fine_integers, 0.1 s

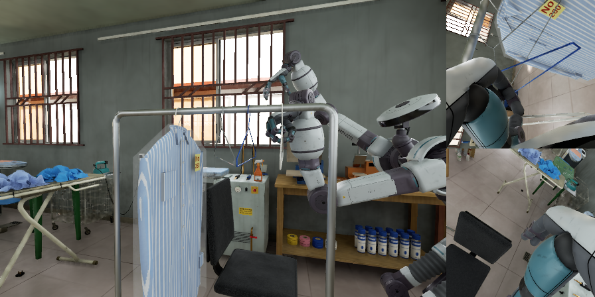R 745 -215 1532, -13 0 -99, 99 0 -13, 119, tips 21 -14 152, 30 130 154, 6 130 155. L 711 407 1238, -16 54 -83, -88 -46 -12, 0, tips 19 -49 134, 28 -65 136, 9 -55 85. Camera 710 1269 1247, 25 -97 -4, -97 -25 1
74476,-21459,153168,-21541,-21541,1426,11900,2126,-1357,15191,2995,12956,15361,573,13025,15452,71073,40683,123795,-23097,13444,5984,0,1941,-4886,13357,2793,-6470,13552,896,-5478,8470

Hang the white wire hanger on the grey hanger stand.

74474,-21456,153170,-21540,-21542,1425,11900,2125,-1353,15192,2996,12954,15362,572,13023,15453,71069,40682,123801,-23093,13441,5988,21,1940,-4583,13357,2743,-6717,13551,892,-5476,8453
